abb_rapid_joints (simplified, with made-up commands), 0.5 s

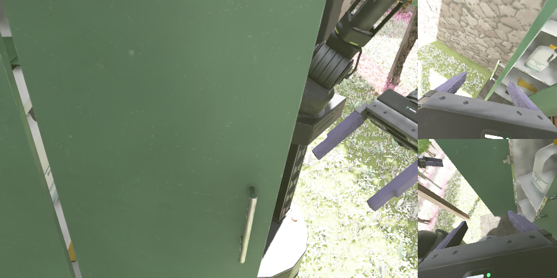R joints -20 -38 -26 140 9 53 127, 345 -166 1147, 39 63 -67, 71 -67 -22, 110. L joints 9 -1 -31 100 41 54 91, 529 438 1170, 71 -33 -62, -40 -91 2, 110. Torso joints 595. Camera 974 520 1502, -63 -51 -58, -66 75 6
T_ROB_R: MoveAbsJ [-20.2,-38.3,-26.0,139.9,8.9,53.2,126.5], v10, fine, tool0;
T_ROB_R: g_MoveTo 110.0;
T_ROB_L: MoveAbsJ [9.4,-0.5,-30.6,99.7,40.9,53.6,91.1], v10, fine, tool0;
T_ROB_L: g_MoveTo 110.0;
Set_torso [595.2];

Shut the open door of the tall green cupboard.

T_ROB_R: MoveAbsJ [-20.2,-38.0,-26.0,139.1,8.4,54.7,126.4], v10, fine, tool0;
T_ROB_L: MoveAbsJ [5.8,17.8,-28.4,73.7,28.5,58.6,113.2], v300, fine, tool0;
